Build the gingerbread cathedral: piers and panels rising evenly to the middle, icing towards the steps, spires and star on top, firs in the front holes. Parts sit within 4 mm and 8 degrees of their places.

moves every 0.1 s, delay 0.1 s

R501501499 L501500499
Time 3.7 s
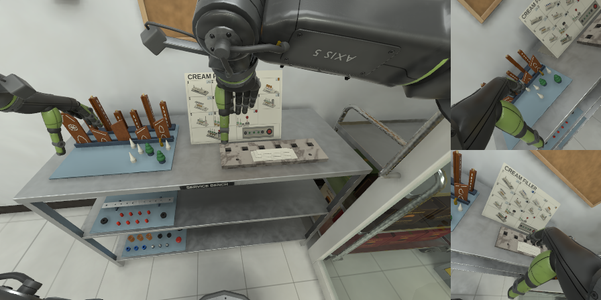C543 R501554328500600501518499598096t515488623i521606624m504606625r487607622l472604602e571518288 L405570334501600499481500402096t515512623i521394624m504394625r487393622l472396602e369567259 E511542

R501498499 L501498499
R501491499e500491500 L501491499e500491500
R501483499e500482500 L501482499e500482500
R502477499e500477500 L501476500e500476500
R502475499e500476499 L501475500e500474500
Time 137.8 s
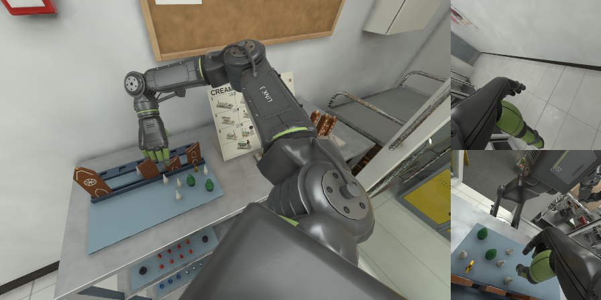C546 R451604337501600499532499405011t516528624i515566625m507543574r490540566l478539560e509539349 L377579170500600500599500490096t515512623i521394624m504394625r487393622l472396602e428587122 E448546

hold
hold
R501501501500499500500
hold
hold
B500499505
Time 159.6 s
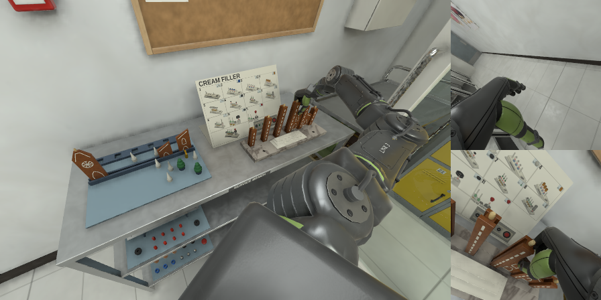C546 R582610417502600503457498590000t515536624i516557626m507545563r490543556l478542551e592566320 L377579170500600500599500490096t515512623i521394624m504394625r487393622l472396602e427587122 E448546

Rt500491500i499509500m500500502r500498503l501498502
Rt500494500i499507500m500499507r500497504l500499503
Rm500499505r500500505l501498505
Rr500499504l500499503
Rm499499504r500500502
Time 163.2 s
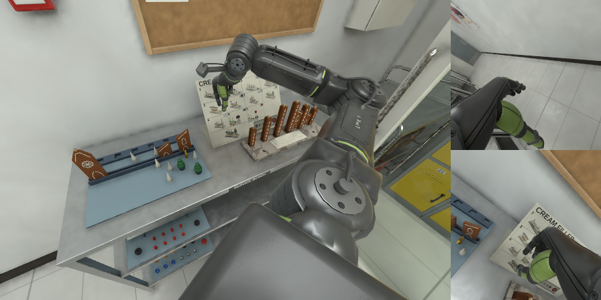C546 R489583382502600502455499589012t515528624i515566626m506544574r490540566l479539560e569553342 L377579170500600500599500490096t515512623i521394624m504394625r487393622l472396602e427587122 E448546

R451503482e462490519
R451502482
R452501483500500501500
R451503482499499501500
R451503482
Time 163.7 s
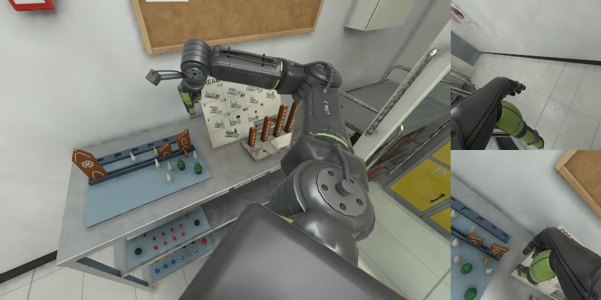C546 R462584372501600501455499589012t515528624i515566626m506544574r490540566l479539560e546548351 L377579170500600500599500490096t515512623i521394624m504394625r487393622l472396602e427587122 E448546

R451503482
R452503482
R452503482e451493500
R452502482
R452502482500499501500
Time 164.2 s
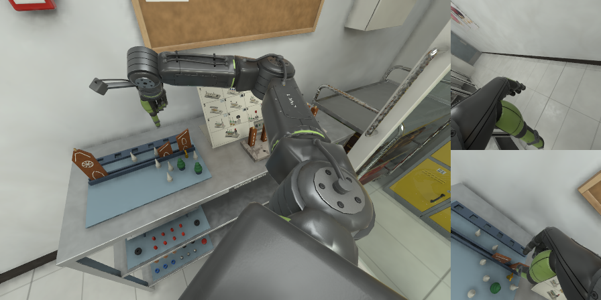C546 R435585362501600501455500589012t515528624i515566626m506544574r490540566l479539560e519545352 L377579170500600500599500490096t515512623i521394624m504394625r487393622l472396602e428587122 E448546

R452503482
R453502483
R452502482e453495483
R452502482
R452502482
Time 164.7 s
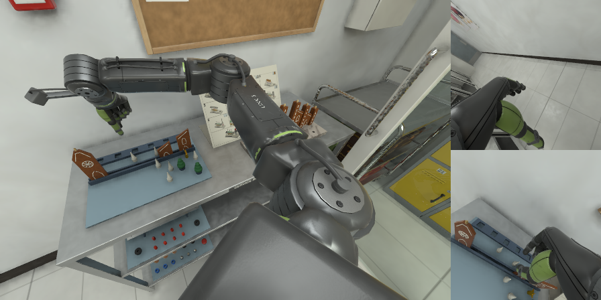C546 R408585352501600500454500589012t515528624i515566626m506544574r490540566l479539560e492544344 L377579170500600500599500490096t515512623i521394624m504394625r487393622l472396602e428587122 E448546

R452503482
R453503482500499501500
R456505483
R463509486
R476512492
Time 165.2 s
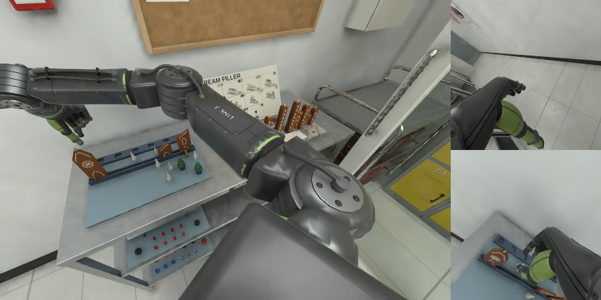C546 R383587342501600500453501588012t515528624i515566626m506544574r490540566l479539560e469546326 L377579170500600500599500490096t515512623i521394624m504394625r487393622l472396602e428587122 E448546

R488513497
R496509500
hold
hold
hold
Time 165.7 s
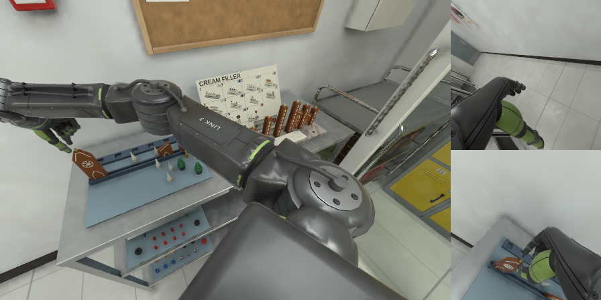C546 R377592340500600500453500588012t515528624i515566626m506544574r490540566l479539560e466548322 L377579170500600500599500490096t515512623i521394624m504394625r487393622l472396602e428587122 E448546

hold
hold
R503500501
hold
R503500501
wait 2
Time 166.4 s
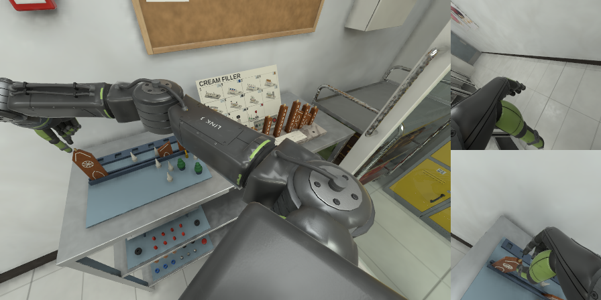C546 R378591341500600500453500588012t515528624i515566626m506544574r490540566l479539560e467548323 L377579170500600500599500490096t515512623i521394624m504394625r487393622l472396602e428587122 E448546

R501507503
R501513505500501501500
R501519504e502507502
R501520501e500506501
R501517500
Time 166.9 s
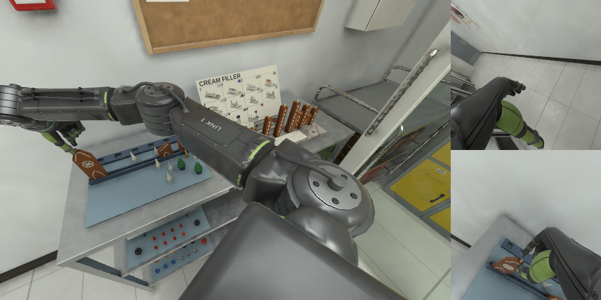C546 R378597342499600500454500589012t515528624i515566626m506544574r490540566l479539560e467551324 L377579170500600500599500490096t515512623i521394624m504394625r487393622l472396602e428587122 E448546

R501512500
R502507500
hold
hold
R501500500
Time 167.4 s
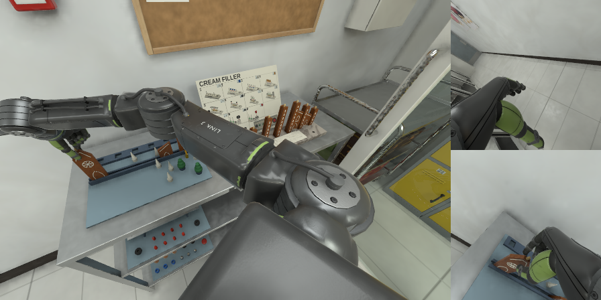C546 R378602342499600500454499589012t515528624i515566626m506544574r490540566l479539560e467553324 L377580170500600500599500490096t515512623i521394624m504394625r487393622l472396602e428587122 E448546

Rt500505500i501493500
hold
Rt500505500i501493500
Rt500504500i501493500
Rt500504500i501494500
Rt500504500i501493499
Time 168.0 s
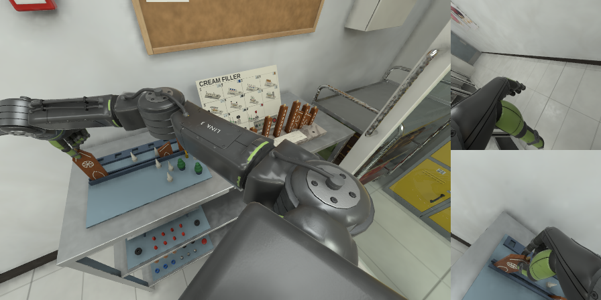C546 R378602342499600500454500589001t515534624i516556626m506544574r490540566l479539560e467553324 L377580170500600500599500490096t515512623i521394624m504394625r487393622l472396602e428587122 E448546

Rt500501500i500496499
Rt501506498i501493497m500500499r500500499l500501499
Rt501510496i502490496m500500497r500500497l500500497
hold
Ri501491497m500500497r500500497l501500497
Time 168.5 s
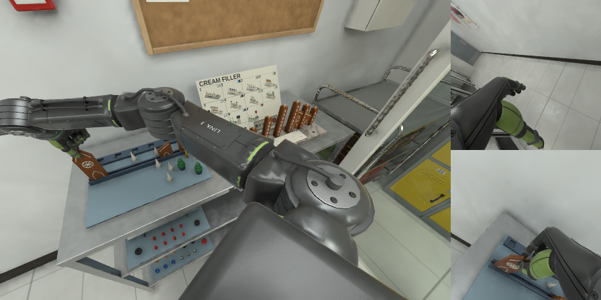C546 R378602342500600500454500589000t515535624i517554626m506544572r490540564l479539558e467553324 L377580170500600500599500490096t515512623i521394624m504394625r487393622l472396602e428587122 E448546

Rm500500497r500500497
Rm500500497l501501498
R501499500t501509498m500500497r500500497l500500498
R501492500
R502483500m500500497r499500497l500500498
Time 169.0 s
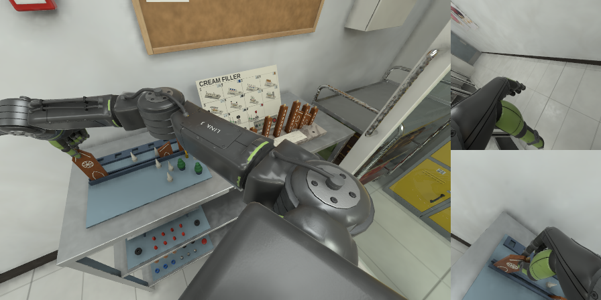C546 R378600342500600500454500589000t515535624i516554626m506544568r491540560l479539554e467552324 L377580170500600500599500490096t515512623i521394624m504394625r487393622l472396602e428587122 E448546

R504477501
R509474501m500500497r500501498l500501498
R523476502
R538481503
R548486504m500501498r499501499l500501499e540488534
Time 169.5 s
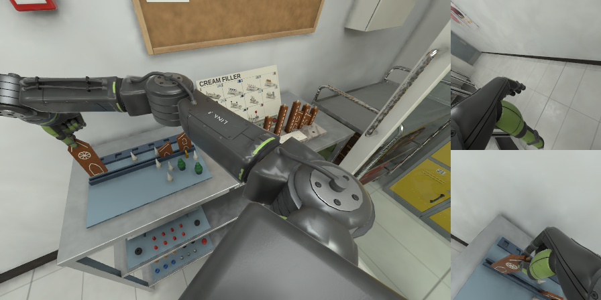C546 R387588343499600501454499589000t515535624i516554626m506544564r491541557l479540552e475546332 L377580170500600500599500490096t515512623i521394624m504394625r487393622l472396602e428587122 E448546

R552489503
R554490503
R554490504499501499500r500502499
R553491506
R553491507
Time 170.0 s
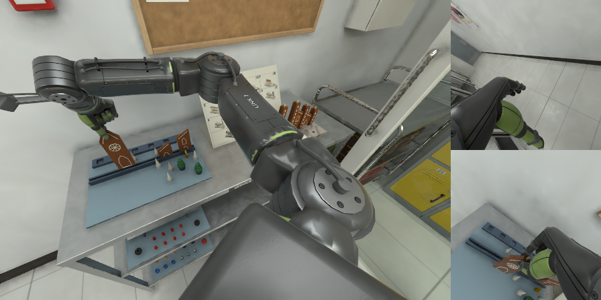C546 R414582345499600500455499589000t515535624i516554626m506545563r490543556l478541551e499543347 L377580170500600500599500490096t515512623i521394624m504394625r487393622l472396602e428587122 E448546

R553491510e548496514
R552491512e550496511
R550491513
R550490515
R550490518
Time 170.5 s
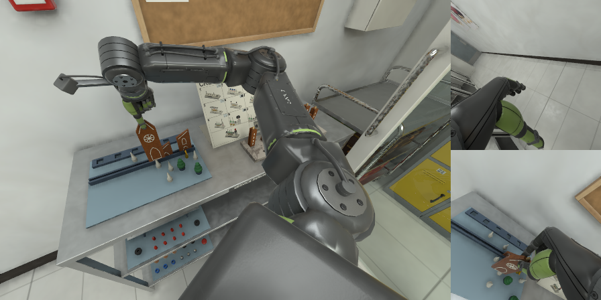C546 R442576351499600500455499589000t515535624i516554626m506545563r490543556l478541551e526543352 L377580170500600500599500490096t515512623i521394624m504394625r487393622l472396602e428587122 E448546

R549491520
R548491521
R547491521
R547490521
R547490522
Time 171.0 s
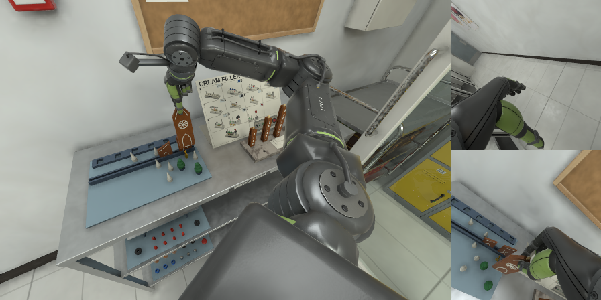C546 R468570363499600500455500589000t515535624i516554626m506545563r490543556l478541551e552547349 L377580170500600500599500490096t515512623i521394624m504394625r487393622l472396602e428587122 E448546

R547490522
R546491522
R546491522
R546490522500499500500
R546490522
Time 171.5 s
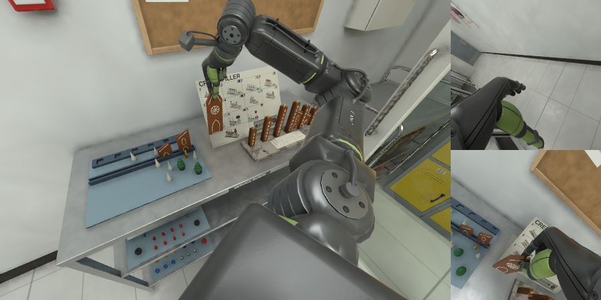C546 R493565375499600500454500589000t515535624i516554626m506545563r490543556l478541551e571552340 L377579170500600500599500490096t515512623i521394624m504394625r487393622l472396602e428587122 E448546

R546490522
R545491521
R546491521e514509488
R547491522e510510491 Le499501500
R547491522
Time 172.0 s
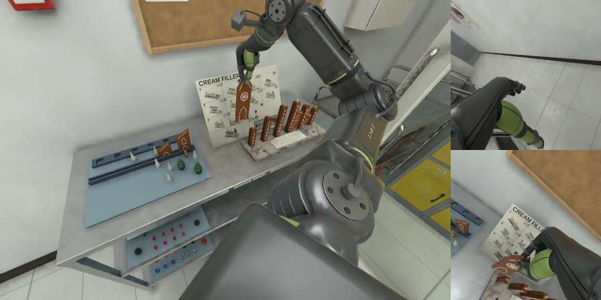C546 R519559387499600500454500589000t515535624i516554626m506545563r490543556l478541551e581556333 L377579170500600500599500490096t515512623i521394624m504394625r487393622l472396602e427586122 E448546

R545490522
R546491522
R546490522
R546490522
R545490522501500499500
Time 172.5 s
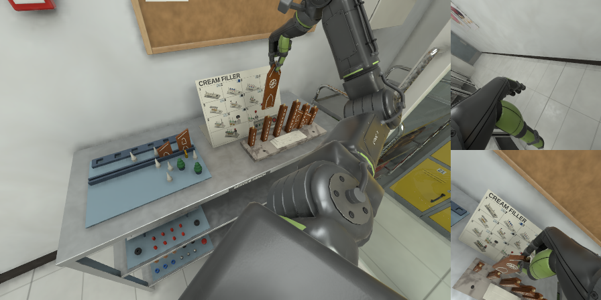C546 R545553399499600499454500589000t515535624i516554626m506545563r490543556l478541551e582557332 L377579170500600500599500490096t515512623i521394624m504394625r487393622l472396602e427587122 E448546

R545491521
R542495520
R537499518
R525505512
R514509507
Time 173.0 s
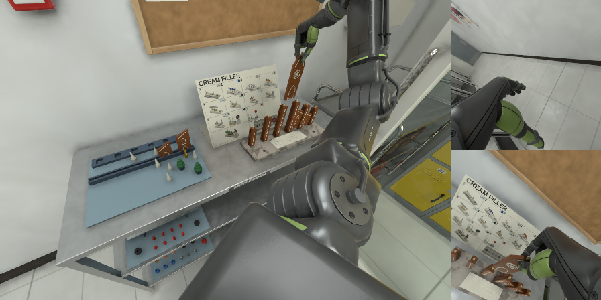C546 R565551409499600499454500589000t515535624i516554626m506545563r490543556l478541551e578554335 L377579170500600500599500490096t515512623i521394624m504394625r487393622l472396602e427587122 E448546

R506508503
hold
hold
hold
hold
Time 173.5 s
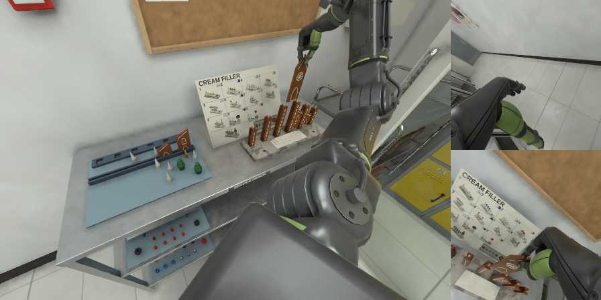C546 R567553410500600500454500589000t515535624i516554626m506545563r490543556l478541551e579554335 L377579170500600500599500490096t515512623i521394624m504394625r487393622l472396602e427587122 E448546

hold
R498501499
R497501499
hold
hold
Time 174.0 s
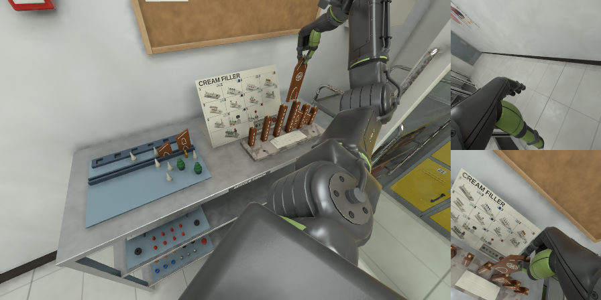C546 R567553410500600500454500589000t515535624i516554626m506545563r490543556l478541551e579554334 L377579170500600500599500490096t515512623i521394624m504394625r487393622l472396602e427587122 E448546

R500504500501501500500
R500507500501502500500
R501508499501502500500
R500506499501502500500
R500504500t500510497l500501500
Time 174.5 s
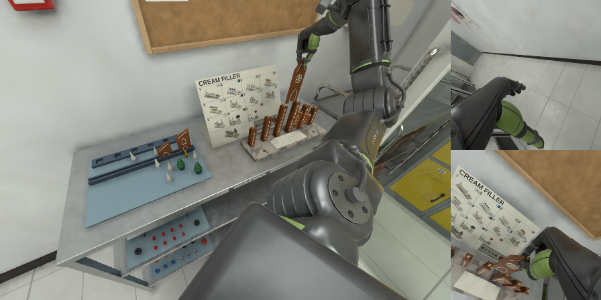C546 R567556410501600501457499590000t515535624i516554626m506545563r490543556l478541551e582556332 L377579170500600500599500490096t515512623i521394624m504394625r487393622l472396602e427587122 E448546

R499502500
hold
hold
R501501499501504502500e502505498 Le500500501
R502502498502507503500
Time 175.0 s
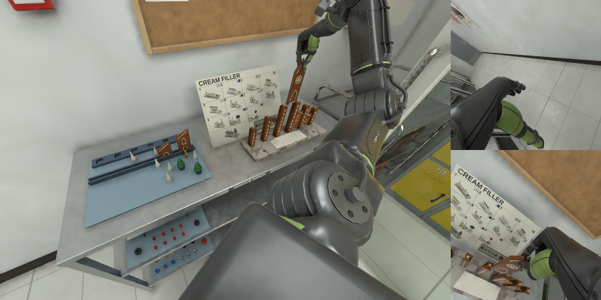C546 R567557410499600502459498591000t514536624i516554626m506545563r490543556l478542551e582557332 L377579170500600500599500490096t515512623i521394624m504394625r487393622l472396602e427587122 E448546

R502504498
R501507499500502500500
R499507500
R499507500t502509497i501491497
hold
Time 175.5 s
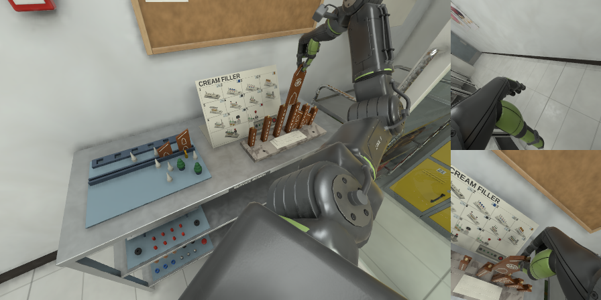C546 R567560409498600503464496593000t514536624i516554626m506545563r490543556l478542551e585560329 L377579170500600500599500490096t515512623i521394624m504394625r487393622l472396602e427587122 E448546

hold
R499501500
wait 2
R500505500
R500511500
R499518500
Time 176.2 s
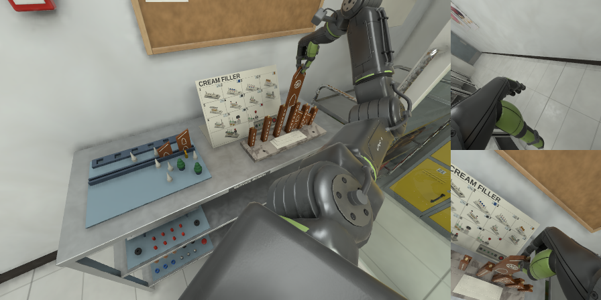C546 R567562409498600503463496593000t514536624i516554626m506545563r490543556l478542551e586560328 L377579170500600500599500490096t515512623i521394624m504394625r487393622l472396602e427587122 E448546

R499524500
R500528500500500501500
R500529500
R500530500e506512490
R500530499
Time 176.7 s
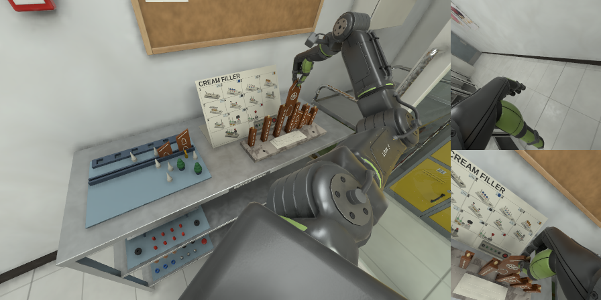C546 R567577410497600503463496593000t514536624i516554626m506545563r490543556l478542551e590565322 L377579170500600500599500490096t515512623i521394624m504394625r487393622l472396602e427587122 E448546

R499530500
R500530500
R500530500t503510497
R500529500
R500522500
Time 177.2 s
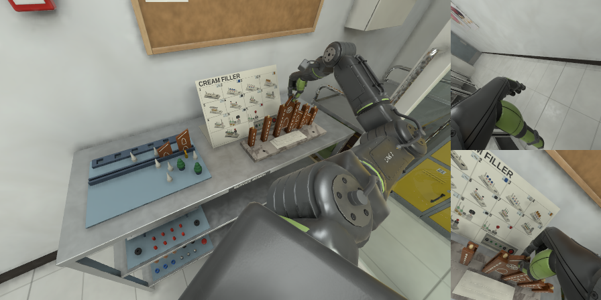C546 R567593410497600503463496593000t515536624i516554626m506545563r490543556l478542551e593569317 L377579170500600500599500490096t515512623i521394624m504394625r487393622l472396602e427587122 E448546

R499515499
R499509500
R499507500
R500506500
R500506500e499505500
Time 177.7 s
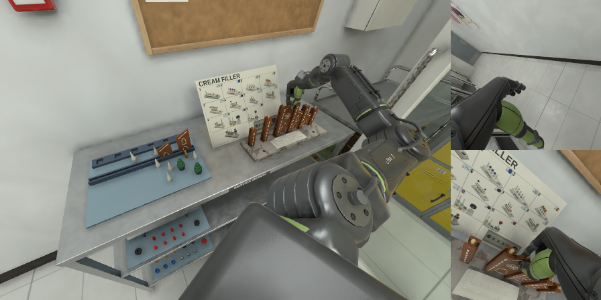C546 R567598410497600503463496593000t515536624i516554626m506545563r490543556l478542551e594570316 L377579170500600500599500490096t515512623i521394624m504394625r487393622l472396602e427587122 E448546

hold
R499502500
hold
R500502500
Rt501507498i501494498
Rt500502499i500498499
Rt500499500i500501500
Rt500497500i499503500
Rt500495500i499505500
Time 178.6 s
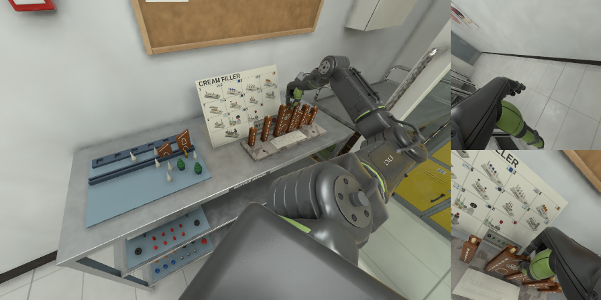C546 R567598410497600503463496593001t515534624i516555626m506545563r490543556l478542551e593572316 L377579170500600500599500490096t515512623i521394624m504394625r487393622l472396602e427587122 E448546

Rt501490500i499512499m500499505r500498503l501498503
R499501500t500495500i499509499m500499504r500499503l500499503
Rm500499507r500498506l500499504
Rt500501500i500501500r500499504l500499502
Rt500501500m500501504l501498504
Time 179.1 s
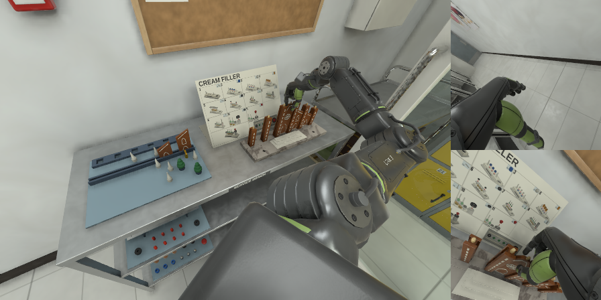C546 R567599410497600503463496593012t515527624i515566625m506543569r490541561l478541555e593572316 L377579170500600500599500490096t515512623i521394624m504394625r487393622l472396602e427587122 E448546

Rm500500502r500500502
Rm500500502r500500502l501499503
Rm500500502r500500502
R499499500m500500502r500500502
R499492500m500500502l500501501
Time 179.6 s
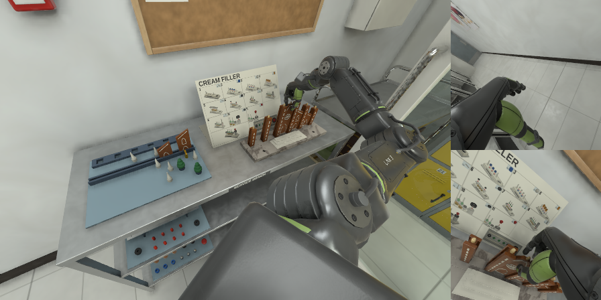C546 R567598410497600503463496593012t515528624i515566625m507544573r490541565l479539559e593571316 L377579170500600500599500490096t515512623i521394624m504394625r487393622l472396602e427587122 E448546

R498483499
R492479497
R482480495500500499500
R468489491500500498500
R455498487500500497500
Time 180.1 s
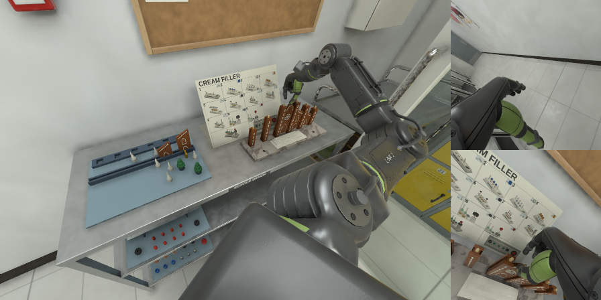C546 R559589407499600504463496593012t515528624i515566625m507544574r490541565l479539560e593569318 L377579170500600500599500490096t515512623i521394624m504394625r487393622l472396602e427587122 E448546

R450505485501500496500e497498505
R448507484501499495500e495497508
R447506484502498494500e493492512
R447507484502498493500e490489516
R447507484502499493500e485488521
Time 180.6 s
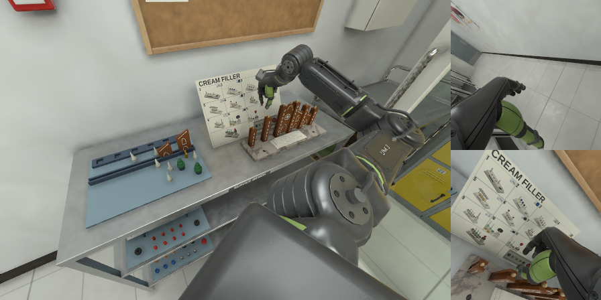C546 R532591399509599507461497592012t515528624i515566625m507544574r490541565l479539560e590565323 L377579170500600500599500490096t515512623i521394624m504394625r487393622l472396602e427587122 E448546

R447507484502499493500
R447507484502499493500
R447506485502499493500
R448506485503498493500
R447507484503498493500
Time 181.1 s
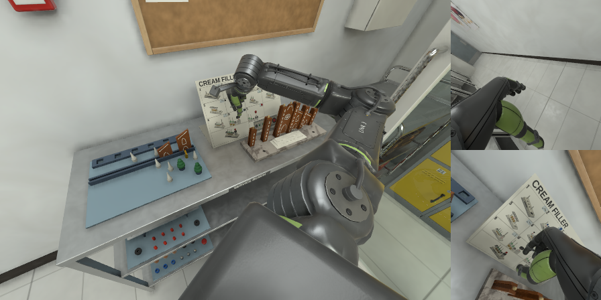C546 R504594390522597512459498591012t515528624i515566625m507544574r490541565l479539560e575556338 L377579170500600500599500490096t515512623i521394624m504394625r487393622l472396602e427587122 E448546

R447507484502499493500
R448507485502499493500
R448506485503499493500e445482522
R448506485503499493500
R448506485503498493500
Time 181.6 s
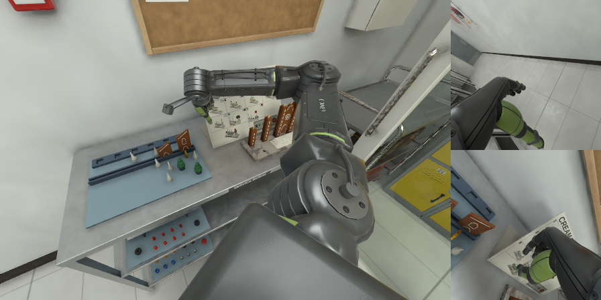C546 R475597382535592518457499590012t515528624i515566625m507544574r490541565l479539560e546547351 L377579170500600500599500490096t515512623i521394624m504394625r487393622l472396602e427587122 E448546

R448508484503498493500
R448508484503499493500
R449508484503499494500
R449512484503498495500e439500492
R452517485502498496500e443503488
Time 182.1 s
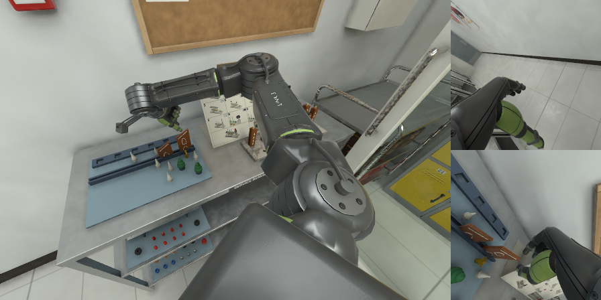C546 R447601374545586524454500589012t515528624i515566625m507544574r490541565l479539560e511545351 L377579170500600500599500490096t515512623i521394624m504394625r487393622l472396602e427587122 E448546

R459522488501499497500
R469526491501499498500
R482525495
R493520498
R498511499
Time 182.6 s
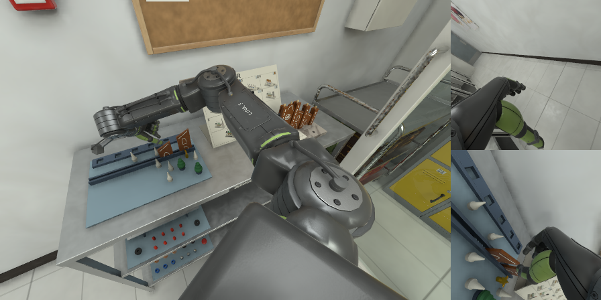C546 R433613369549584525453500588012t515528624i515566625m507544574r490541565l479539560e494551345 L377579170500600500599500490096t515512623i521394624m504394625r487393622l472396602e428587122 E448546

hold
R501501500
hold
hold
hold
R502500500
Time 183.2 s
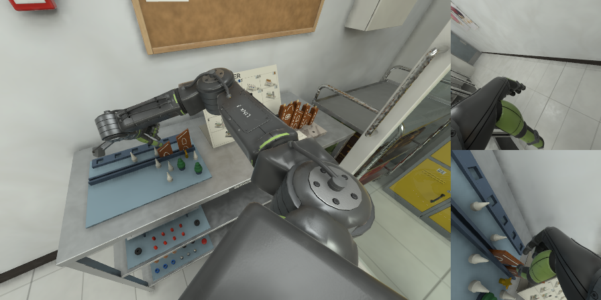C546 R433614369548584525453500588012t515528624i515566625m507544574r490541565l479539560e494552345 L377579170500600500599500490096t515512623i521394624m504394625r487393622l472396602e427587122 E448546

hold
hold
hold
R502507502
R503513504
R502517503501501500500
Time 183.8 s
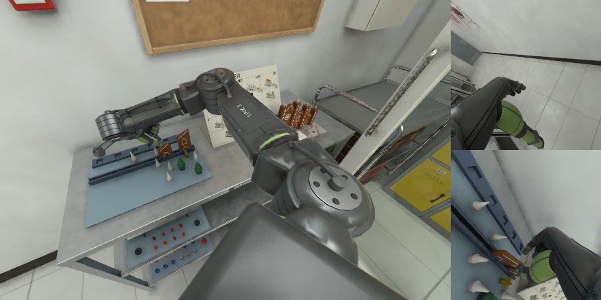C546 R433615370548584525453500588012t515528624i515566625m507544574r490541565l479539560e495553346 L377579170500600500599500490096t515512623i521394624m504394625r487393622l472396602e428587122 E448546

R501519501
R500517500
R501512500500500501500
R501506500
hold
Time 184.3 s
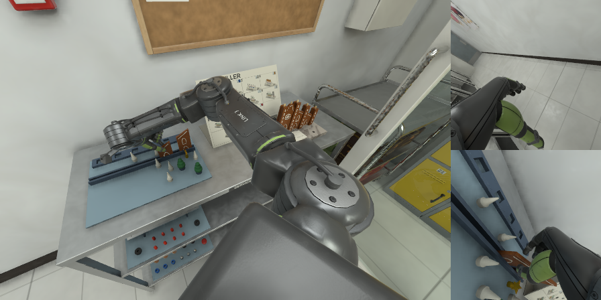C546 R433623370548584526454499589012t515528624i515566625m507544574r490541565l479539560e494557345 L377579170500600500599500490096t515512623i521394624m504394625r487393622l472396602e428587122 E448546

hold
hold
Rt500504500i500496500
hold
Rt500504500i500496500
Rt500504500i500496500
